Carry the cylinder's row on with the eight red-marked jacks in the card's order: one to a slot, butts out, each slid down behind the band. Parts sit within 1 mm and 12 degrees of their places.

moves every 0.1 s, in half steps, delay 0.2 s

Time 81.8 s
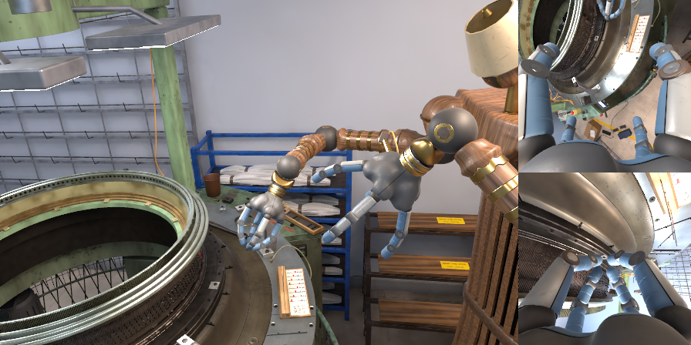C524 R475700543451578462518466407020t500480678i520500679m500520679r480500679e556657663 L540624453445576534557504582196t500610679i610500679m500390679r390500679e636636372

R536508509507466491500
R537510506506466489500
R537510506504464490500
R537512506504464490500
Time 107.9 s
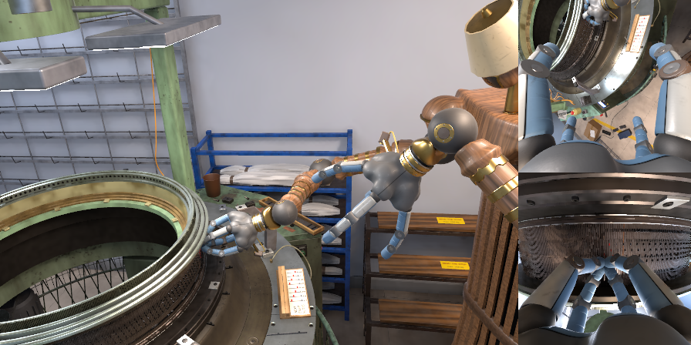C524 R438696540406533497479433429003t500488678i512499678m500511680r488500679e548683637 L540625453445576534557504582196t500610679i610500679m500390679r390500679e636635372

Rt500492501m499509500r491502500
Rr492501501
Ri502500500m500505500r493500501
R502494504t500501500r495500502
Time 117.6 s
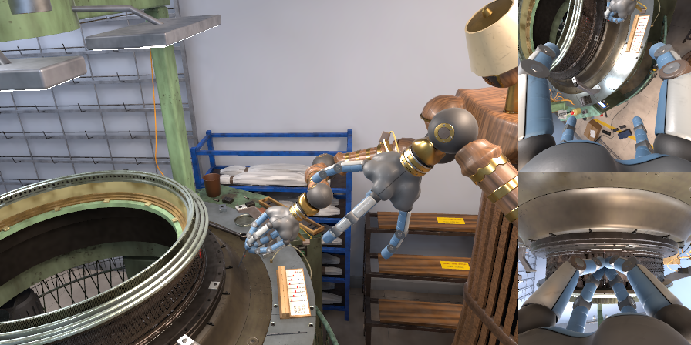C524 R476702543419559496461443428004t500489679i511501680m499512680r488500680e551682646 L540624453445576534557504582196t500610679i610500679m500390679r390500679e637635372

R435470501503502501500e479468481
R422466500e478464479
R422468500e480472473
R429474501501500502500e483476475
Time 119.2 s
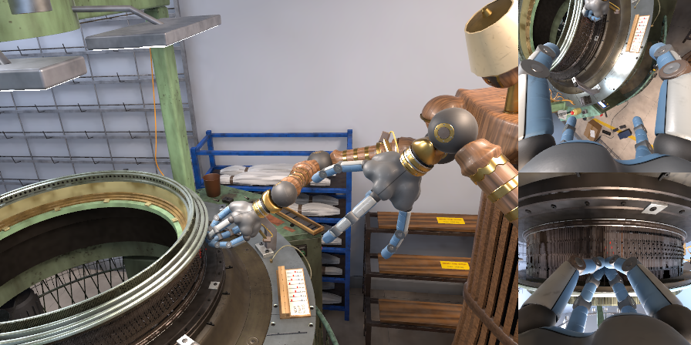C524 R444693541414550497467440427004t500488679i511501679m499512680r488500680e546675638 L540624453445576534557504582196t500610679i610500679m500390679r390500679e637635372

R497498503498498512500t500503498
R495500504493498509500
R495500504
hold
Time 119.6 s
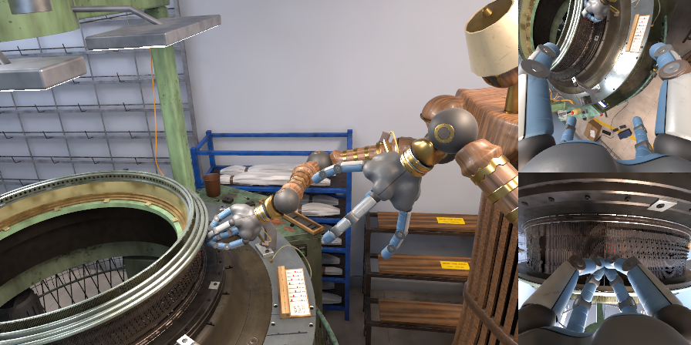C524 R443693541410543499472439426005t500488679i511501679m500512679r488500679e546675638 L540624452445576534557504582196t500610679i610500679m500390679r390500679e637635372

Rr505502497
hold
R499498503498500501500
R495500504498498505500i496500497
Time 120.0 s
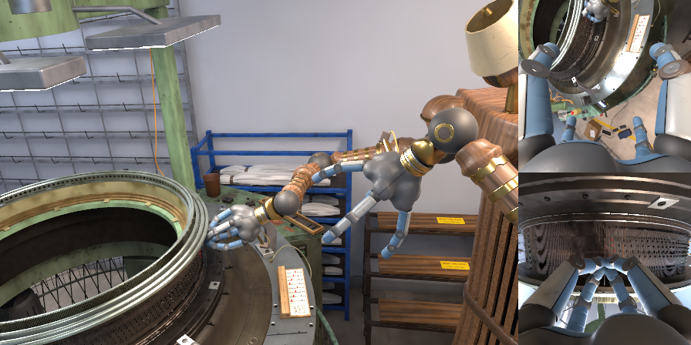C524 R442693541409541498473437427004t500488679i511500679m500512679r488500679e546677639 L540624453445576534557504582196t500610679i610500679m500390679r390500679e637635372

R489504505499498509500m497496498
R486508503499500509500t500503498
R487510501499500507500
R490512502498500505500
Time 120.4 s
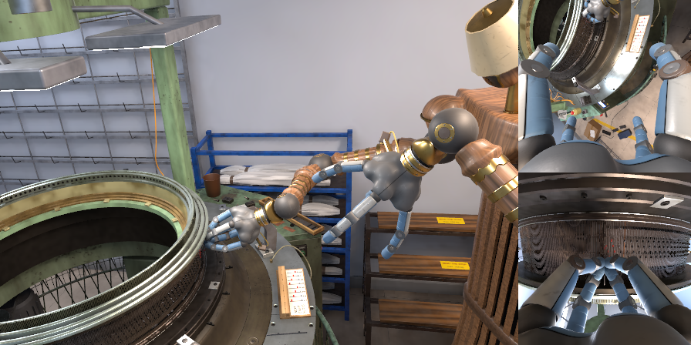C524 R440694541407536497477435427004t500488679i511500679m500512679r488499679e547679639 L540624453445576534557504582196t500610679i610500679m500390679r390500679e637635372

R493512503
Rt500499499i500500499m497499498r501502498
R503502501500500500500t500493500i507500500m498505499r495502499
Rt500489500i512500501m498510500r491502500
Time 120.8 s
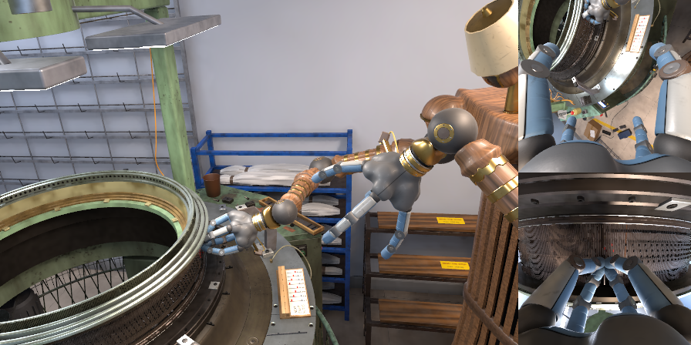C524 R438696541406533497479434428005t500488678i511500679m499512679r488500679e548682639 L540625453445576534557504582196t500610679i610500679m500390679r390500679e637635372

R503498503t500491501m498510501r491502501
Rt500496501i507500501m499509502r493501501
Ri502500500m500506502r495500501
Rt500501500i499500500
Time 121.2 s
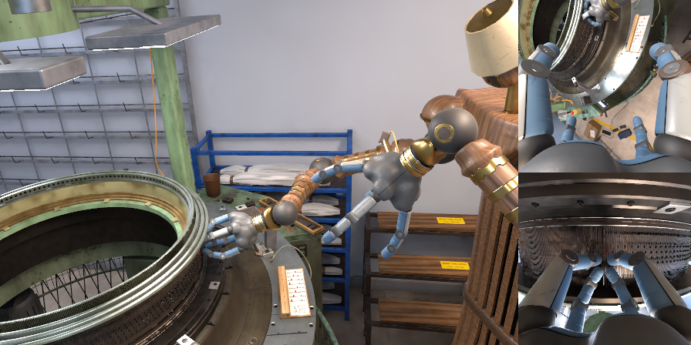C524 R438697541406533497479434428021t500478678i521500679m499518678r481501679e548682638 L540625453445576534557504582196t500610679i610500679m500390679r390500679e637635372

R503494503m500503502
R515494505t500501500
R526496505500500496500r498501501e499494503
R521498504t500501500i499500500m500499500r501500500e496490502
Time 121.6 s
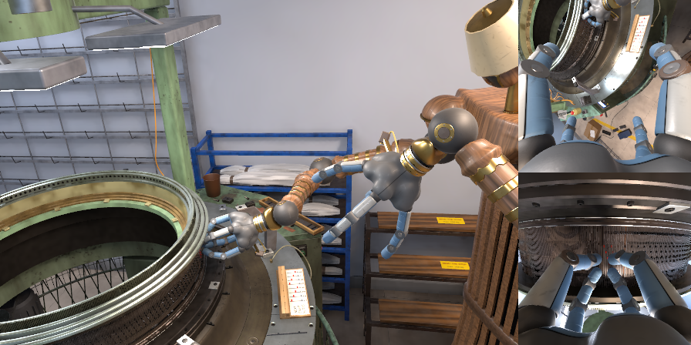C524 R439697541406533497480434428024t500479679i522500679m500522679r479500679e548682639 L540624453445576534557504582196t500610679i610500679m500390679r390500679e637635372

R508498503m500498499r502500500
Rt500501500i499500500m500497499
Rr502500500
hold
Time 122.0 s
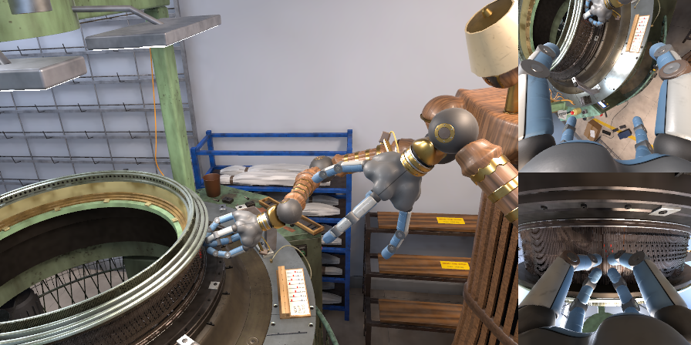C524 R442697541406534497479434428022t500480679i521500679m500522679r479500679e548681640 L540624453445576534557504582196t500610679i610500679m500390679r390500679e637635372

hold
R525496503500502494500t500494500i505500500m500505500r495500500
R551490503499502487500t500489500i511500500m500511500r489500500
R574476500500502478500t500484500i516500500m500516500r484500500e495482504
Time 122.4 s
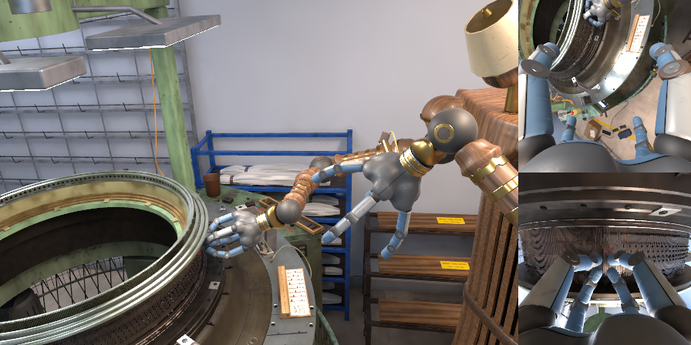C524 R442697541406535497478435428020t500480679i520500679m500520679r480500679e548681640 L540625453445576534557504582196t500610679i610500679m500390679r390500679e636635372

R588462498499502472500t500485500i516500500m500516500r484500500e488466498
R584446494500502470500e481456486
R567434490500502470500e476452473
R546436490500502474500e476450473
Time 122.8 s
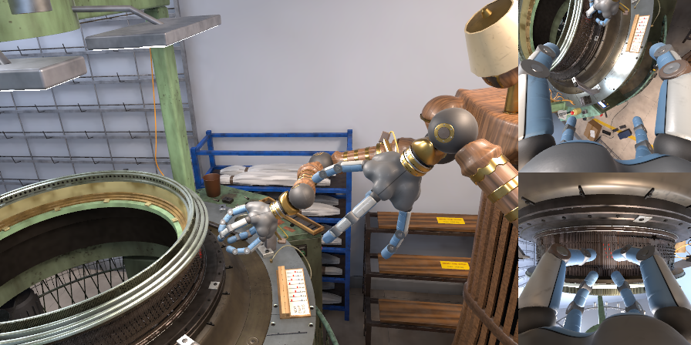C524 R459692541414550498466439428053t500463679i536500679m500535679r465500679e548678641 L540624453445576534557504582196t500610679i610500679m500390679r390500679e637635372

R527448493501502480500
R512468497
hold
hold
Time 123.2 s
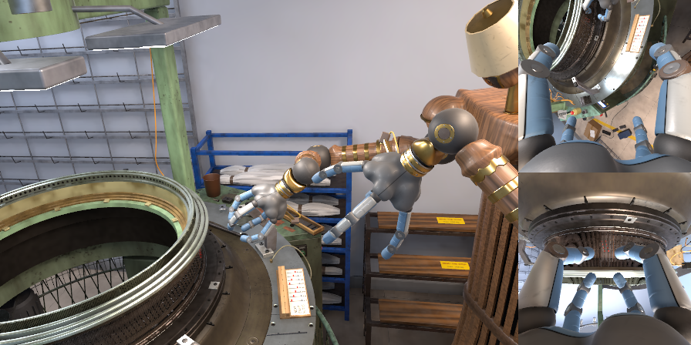C524 R468680539423564499456446428059t500460679i540500679m500539679r461500679e544668637 L540625452445576534557504582196t500610679i610500679m500390679r390500679e636636372

R504498505
hold
hold
hold
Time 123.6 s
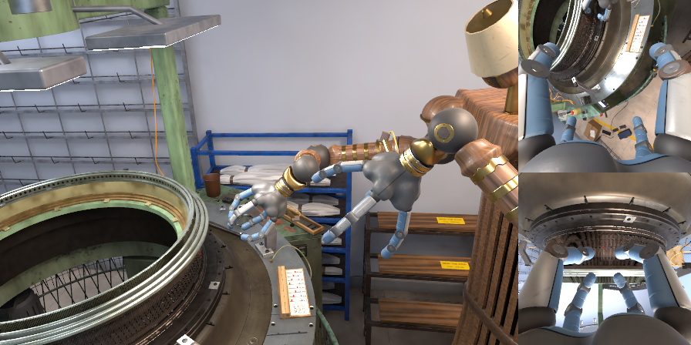C524 R468680539423564499456446428059t500460679i540500679m500539679r461500679e543667636 L540624453445576534557504582196t500610679i610500679m500390679r390500679e636635372

hold
hold
hold
hold
hold
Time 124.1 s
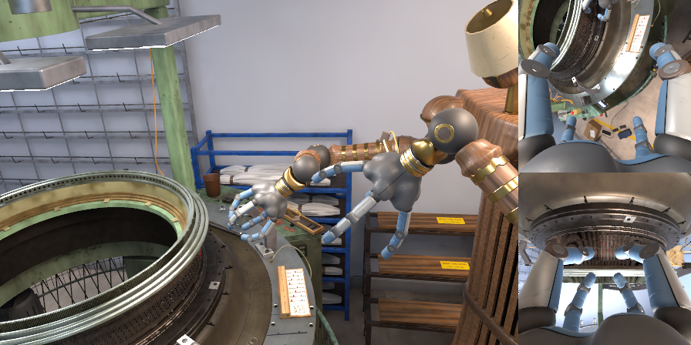C524 R468680538423564499456446428059t500460679i540500679m500539679r461500679e543667636 L540625452445576534557504582196t500610679i610500679m500390679r390500679e636635372

hold
hold
hold
hold
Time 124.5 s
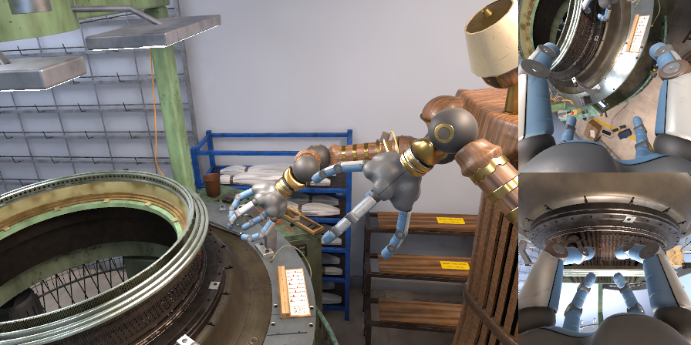C524 R468680539423564499456446428059t500460679i540500679m500539679r461500679e543667636 L540624453445576534557504582196t500610679i610500679m500390679r390500679e636635372

hold
hold
hold
hold
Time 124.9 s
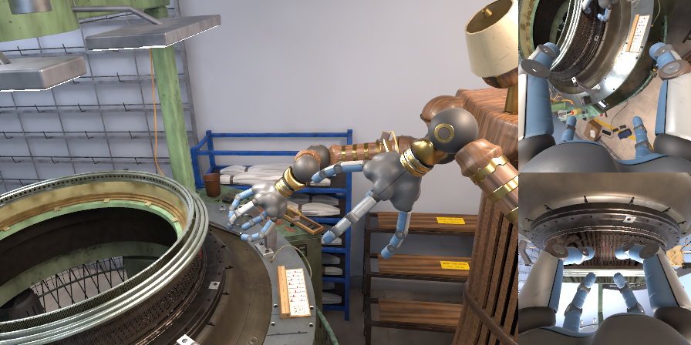C524 R468680539423564499456446428059t500460679i540500679m500539679r461500679e543667636 L540624453445576534557504582196t500610679i610500679m500390679r390500679e636635372

done
